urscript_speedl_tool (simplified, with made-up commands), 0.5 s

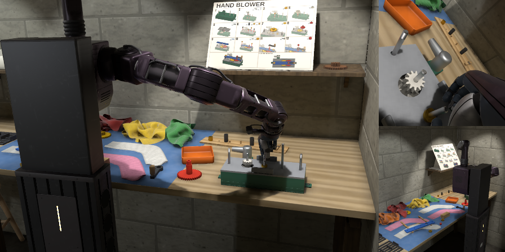R 235 496 1212, 4 100 -5, -4 5 100, 17, tips 14 20 90, 14 60 92, 5 38 68, -8 34 55, -18 33 50. Base. Camera 579, -1 29 96, 100 4 0

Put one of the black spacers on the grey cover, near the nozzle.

speedl(in_tool([0.000, -0.001, -0.032, 0.00, 0.00, 0.00]), a=5)
rq_move(204)
set_thumb([0.000, 0.000, 0.000])
set_index([0.000, 0.000, 0.000])
set_middle([0.000, -0.001, -0.009])
set_ring([0.000, 0.000, 0.000])
set_little([0.000, 0.000, 0.000])
set_base([0.000, 0.000, 0.000])
